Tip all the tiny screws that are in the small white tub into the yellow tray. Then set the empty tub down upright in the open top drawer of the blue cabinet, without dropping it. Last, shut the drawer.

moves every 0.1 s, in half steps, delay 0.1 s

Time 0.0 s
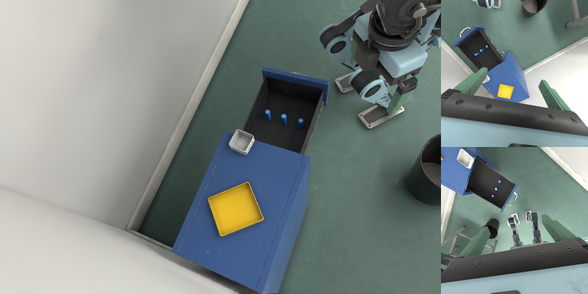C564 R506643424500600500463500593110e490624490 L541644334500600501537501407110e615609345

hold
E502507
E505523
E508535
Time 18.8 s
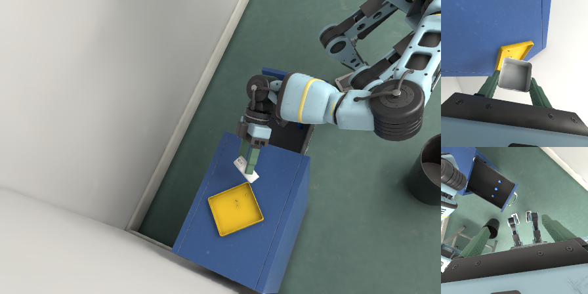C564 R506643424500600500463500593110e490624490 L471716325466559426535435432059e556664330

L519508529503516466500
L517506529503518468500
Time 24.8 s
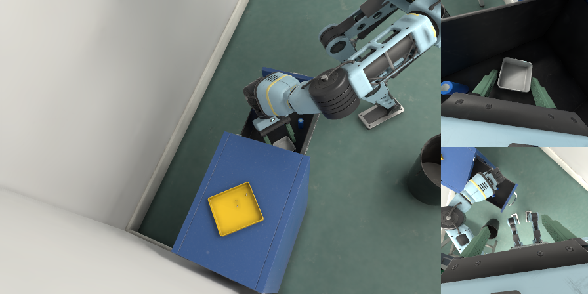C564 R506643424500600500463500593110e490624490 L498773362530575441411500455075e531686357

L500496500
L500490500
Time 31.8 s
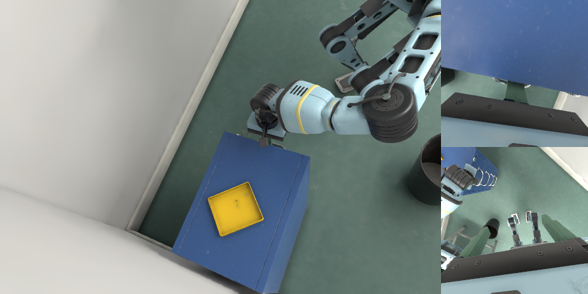C564 R506643424499600500463500593110e490624490 L486751354492598482408500539000e554669331

L498500499497500501500
hold
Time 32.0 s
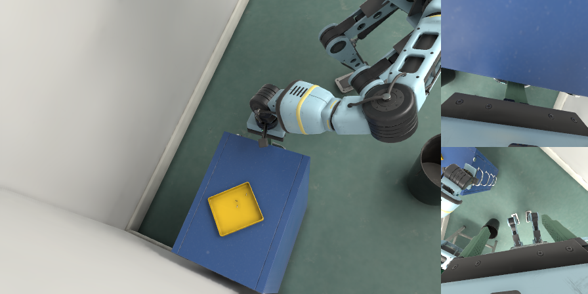C564 R506643424499600500463500593110e490624490 L486751354493598483408500539000e554669331

hold
hold
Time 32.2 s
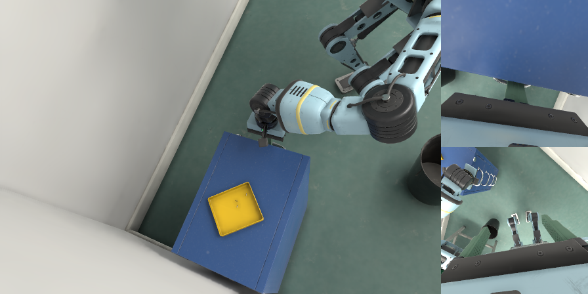C564 R506643424500600500463500593110e490624490 L486752354493598482408500539000e554669331

hold
hold
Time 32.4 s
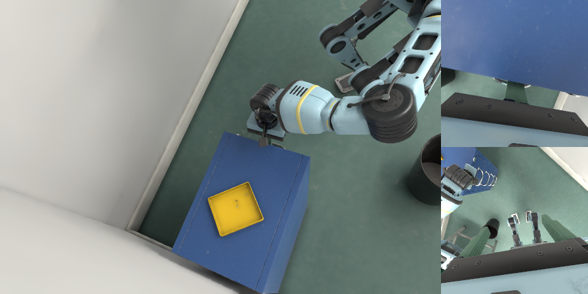C564 R506643424500600500463500593110e490624490 L486752354492598482408500539000e554669331

L504494506499500502540
L507486517499500502540
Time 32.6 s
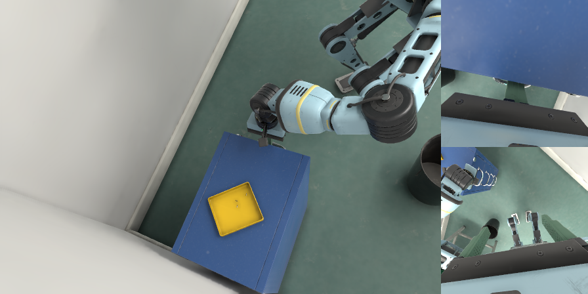C564 R506643424500600500463500593110e490624490 L486751355492598481408500539000e554669331

L514472531499500502540
L518458540500500500540
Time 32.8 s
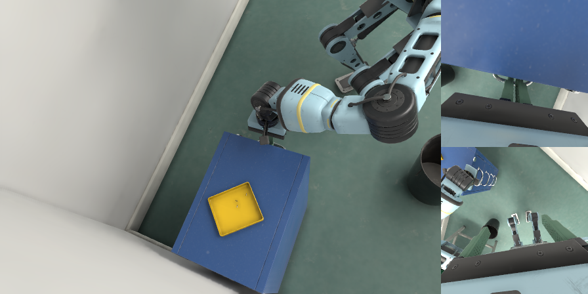C564 R506643424500600500463500593110e490624490 L487749357492598481408500539021e554668331

L519450543500500500532
L516450539
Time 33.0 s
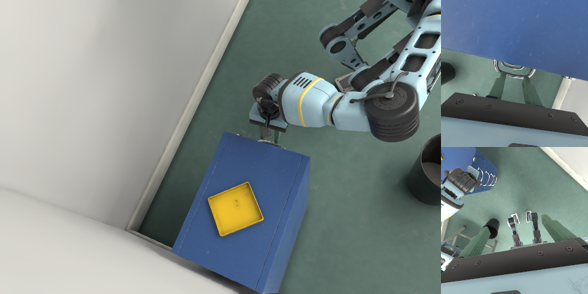C564 R506643424500600500463500593110e490624490 L489744361491598481408499539049e555665331

L513460529e498474504
L509474518
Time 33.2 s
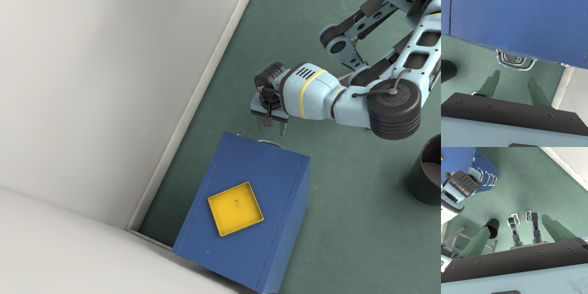C564 R506643424500600500463500593110e490624490 L490740365491598481408499539060e555664331

L505488509
hold
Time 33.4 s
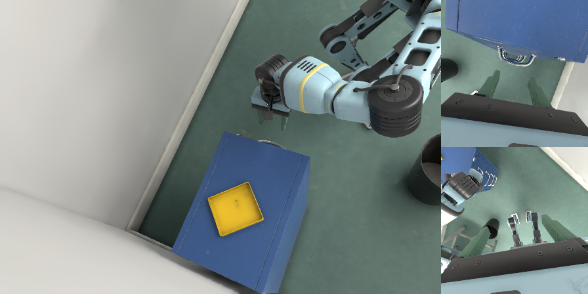C564 R506643424500600500463500593110e490624490 L491737367491598481408499539060e554661332

hold
hold
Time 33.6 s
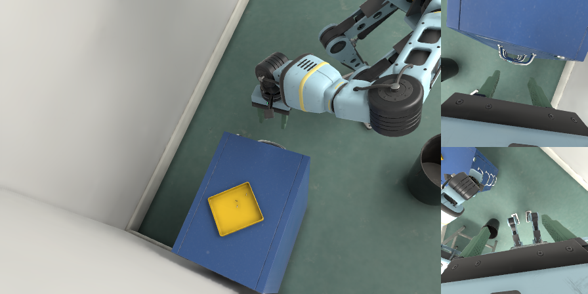C564 R506643424500600500463500593110e490624490 L491737367491598481408500539060e554661332

hold
hold
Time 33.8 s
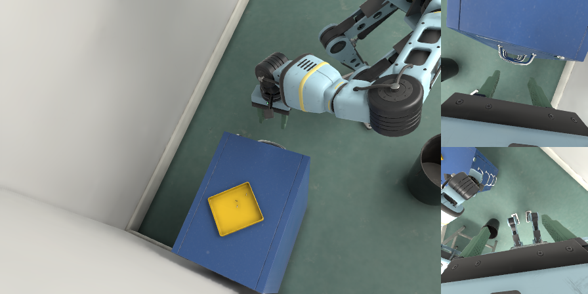C564 R506643424500600500463500593110e490624490 L491737367491598481408500539060e554661332

hold
hold
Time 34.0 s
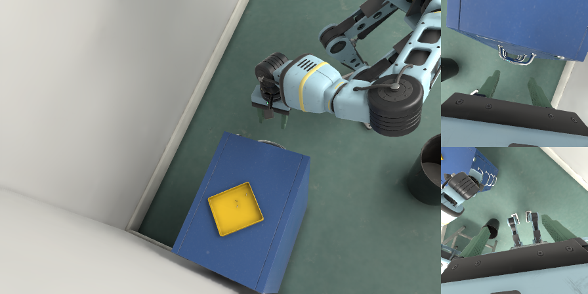C564 R506643424500600500463500593110e490624490 L491737367491598481408500539060e554661332

hold
hold
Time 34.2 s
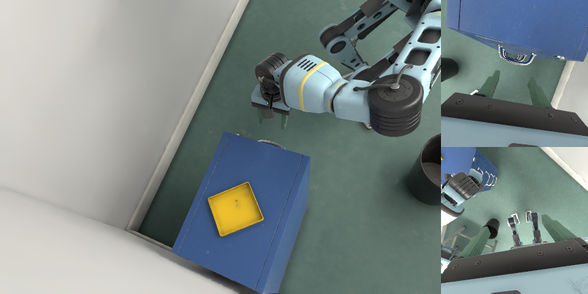C564 R506643424500600500463500593110e490624490 L491737367491598481408500539060e554661332

hold
hold
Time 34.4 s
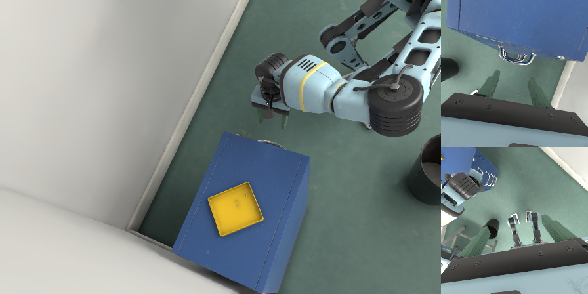C564 R506643424500600500463500593110e490624490 L491737367491598481408500539060e554661332

hold
hold
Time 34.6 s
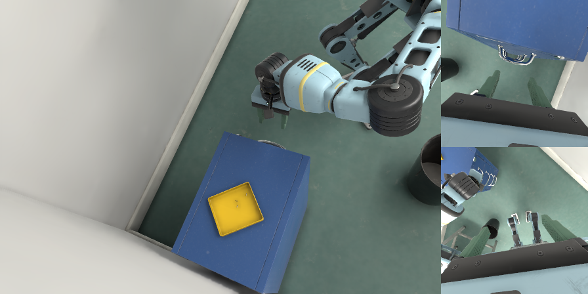C564 R506643424500600500463500593110e490624490 L491737367491598481408500539060e554661332

hold
hold
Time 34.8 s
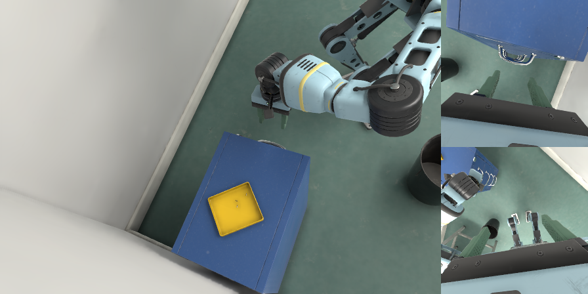C564 R506643424500600500463500593110e490624490 L491737367491598481408500539060e554661332

done
